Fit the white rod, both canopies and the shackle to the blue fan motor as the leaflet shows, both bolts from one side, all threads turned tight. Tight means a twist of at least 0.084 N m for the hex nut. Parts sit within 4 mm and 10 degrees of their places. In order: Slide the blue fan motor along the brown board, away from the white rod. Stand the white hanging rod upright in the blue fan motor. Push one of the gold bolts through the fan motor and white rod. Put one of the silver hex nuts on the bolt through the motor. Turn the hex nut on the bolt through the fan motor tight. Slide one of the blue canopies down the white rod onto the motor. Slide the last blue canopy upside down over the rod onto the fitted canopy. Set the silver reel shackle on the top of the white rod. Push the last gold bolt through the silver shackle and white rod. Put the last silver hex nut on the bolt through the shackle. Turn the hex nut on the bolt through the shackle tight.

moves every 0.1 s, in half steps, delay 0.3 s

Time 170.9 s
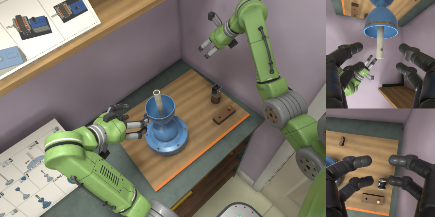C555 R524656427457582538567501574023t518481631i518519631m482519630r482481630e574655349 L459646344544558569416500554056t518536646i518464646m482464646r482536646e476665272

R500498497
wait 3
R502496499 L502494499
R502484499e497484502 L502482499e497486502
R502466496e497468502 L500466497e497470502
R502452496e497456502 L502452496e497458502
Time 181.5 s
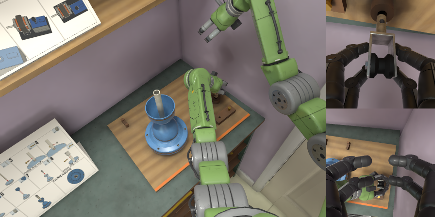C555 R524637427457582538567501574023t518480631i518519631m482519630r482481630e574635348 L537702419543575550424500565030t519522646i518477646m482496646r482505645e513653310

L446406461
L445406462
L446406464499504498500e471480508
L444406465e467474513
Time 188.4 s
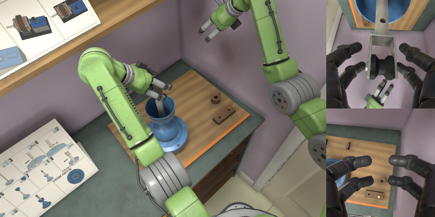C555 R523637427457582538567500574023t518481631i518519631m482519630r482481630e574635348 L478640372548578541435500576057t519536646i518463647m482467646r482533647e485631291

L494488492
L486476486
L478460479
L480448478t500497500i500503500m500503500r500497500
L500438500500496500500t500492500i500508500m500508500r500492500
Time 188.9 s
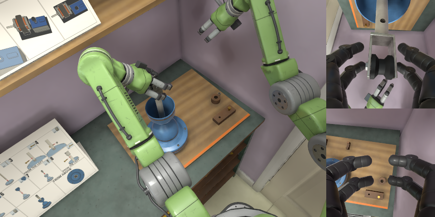C555 R524637427457582538567500574023t518481631i518519631m482519630r482481630e574635348 L478640371548578541435500576053t519534646i518465647m482466646r482533647e485630291

L527430527500494500500t500498500i500502500m500501500r500498500
L550428550500492500500t500491498i500513497m500513497r500487497
L565432563500490500500t500498500i500502500m500502500r500498500
L576450570500486500500t500496501i500504501m500504501r500496501
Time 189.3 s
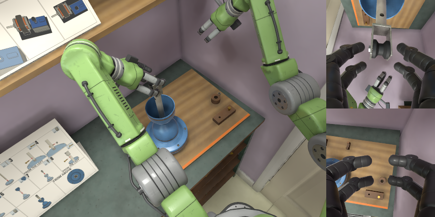C555 R523637427457582538567500574023t518481631i518519631m482519630r482481630e574635348 L475629369547578541434500575047t519531646i518468647m482469646r482531647e483622290

L582472568500484500500t500499501i500500501m500499501r500501501
L583512557502482499500t500487496i500519494m500518494r500481494
L576550542502480499500t500498500i500502500m500502500r500499500
L565580525500482500500t500493498i500510497m500510497r500490497
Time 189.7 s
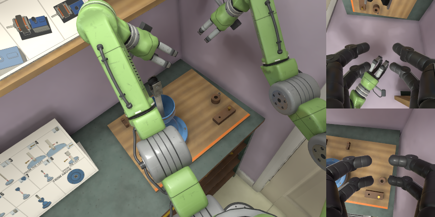C555 R523637427457582539567500574023t518481631i518519631m482519630r482481630e574635348 L487616382544578544429501570036t519526646i518474646m482475646r482525646e488613300

L554596513501486502500t500505502i500493503m500493503r500508503
L548606506500488503500
L544606501498488501500i500493502
L543606499498488501500
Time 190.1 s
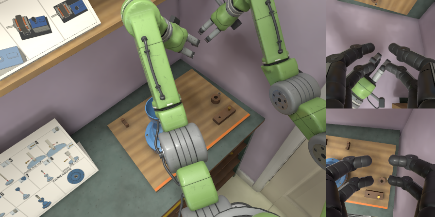C555 R524637427457582538567500574023t518481631i518519631m482519630r482481630e574635348 L504625393538579549420502560021t519520645i518483645m482483645r482517645e497623304

L543608499498490501500
L544606498498492501500
L546606497498492501500
L547604498498490501500
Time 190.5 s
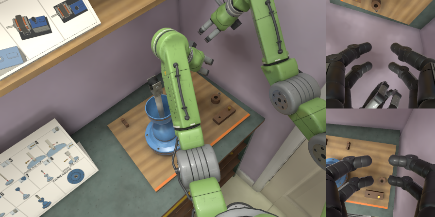C555 R524637427457582538567500574023t518481631i518519631m482519630r482481630e574635348 L512645395533580551415501553029t519523646i518478647m482478646r482522647e505640299

L550604499500492503500
L554600501500492503500
L557600504498492501500
L559594507500492500500
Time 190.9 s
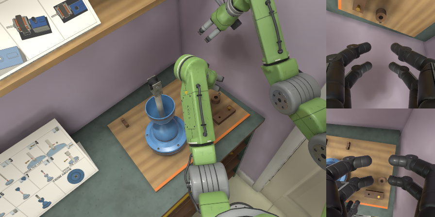C555 R524637427457582538567500574023t518481631i518519631m482519630r482481630e574635348 L523672395528581551412501547030t519523647i518477647m482477647r482523647e511653293

L562590507500492500500
L557576508498492501500
L550562509498494501500
L536540507
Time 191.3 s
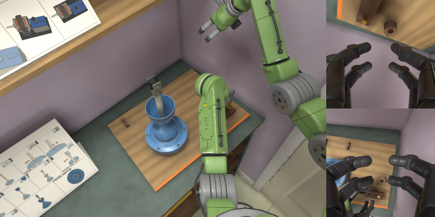C555 R524637427457582538567500574023t518481631i518519631m482519630r482481630e574635348 L536694397524582552409500542030t519523647i518477647m482477647r482523647e517660289

L522522503500498500500
L510506500
L503500498
hold
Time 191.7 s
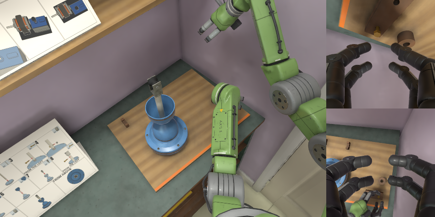C555 R524637427457582538567500574023t518481631i518519631m482519630r482481630e574635348 L546708399521583551408500538030t519523647i518477647m482477647r482523647e522662290

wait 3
L499498498
hold
L499496498
hold
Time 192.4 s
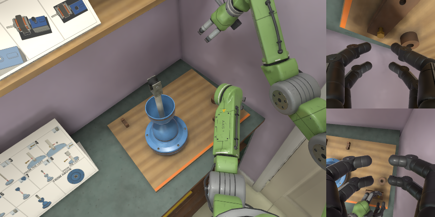C555 R524637427457582538567500574023t518481631i518519631m482519630r482481630e574635348 L548709399521583551407500538030t519523647i518477647m482477647r482523647e522662291

hold
hold
L503516500
L504534505502500499500
L505534506
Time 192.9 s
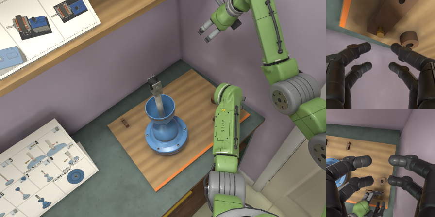C555 R524637427457582538567500574023t518481631i518519631m482519630r482481630e574635348 L548709399521583552407500538030t519523647i518477647m482477647r482523647e522662291

L504526505
L504518502
L502516499
L500508500
